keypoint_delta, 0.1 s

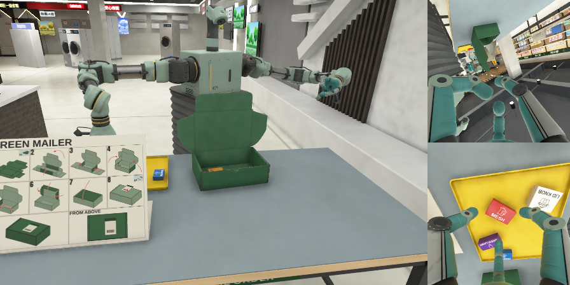R -396 471 918, 0 100 0, 48 0 88, 83, tips 0 -49 146, 43 25 147, -43 25 146. L 523 279 1284, -68 23 -70, 74 16 -66, 9, tips 0 0 147, 16 -10 108, -17 -9 108. Base. Camera 553, 1 39 92, 100 -2 0

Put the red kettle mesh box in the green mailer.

R500527499507499512494499487t500509500i492496500m508495500 L500500501499499500499499500i500500500m501500500 B500500500
